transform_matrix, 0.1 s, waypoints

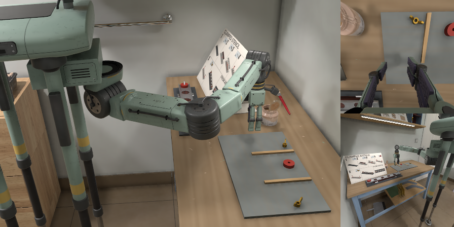R 750 26 92, 0 0 -100, -9 -100 0, 51. Base. Camera 307 -1112 809, 10 87 -49, 99 -14 -4
matrix: 0.996 -0.089 0.000 0.750 -0.089 -0.996 0.002 0.026 0.000 -0.002 -1.000 0.092; gripper: 0.051
base: 0.000 0.000 0.000

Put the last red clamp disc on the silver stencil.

matrix: 0.996 -0.090 0.001 0.791 -0.090 -0.996 0.002 -0.067 0.000 -0.002 -1.000 0.087
